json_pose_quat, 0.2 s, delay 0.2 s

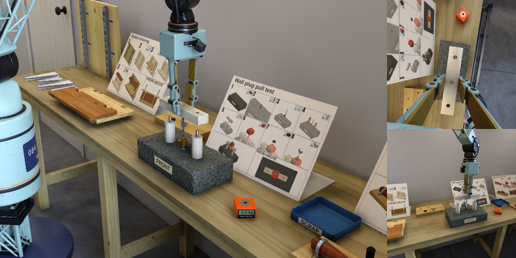R 752 -238 225, 0 0 -100, -75 -66 0, 39. Base. Camera 877 -1684 766, -6 92 -39, 100 7 1
{"arm": {"position": [0.752, -0.238, 0.225], "rotation": [0.001, -0.910, 0.415, 0.002], "gripper": 0.039}, "base": [0.000, 0.000, 0.000]}

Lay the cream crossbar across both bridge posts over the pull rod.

{"arm": {"position": [0.751, -0.238, 0.183], "rotation": [0.001, -0.910, 0.415, -0.001], "gripper": 0.001}}
